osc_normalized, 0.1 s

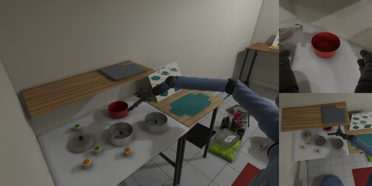R 1024 -238 135, 75 37 -55, 45 -89 1, 152, tips 0 -113 162, 15 111 165, -15 111 165. Base. Camera 198 529 851, 61 -62 -49, -73 -68 -3

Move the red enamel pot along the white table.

[0.098, 0.058, -0.068, 0.000, 0.000, 0.000, -1.00, 0.000, 0.000, 0.000, 0.000, 0.000, 0.000, 0.000, 0.000, 0.000, 0.000, 0.000, 0.000]
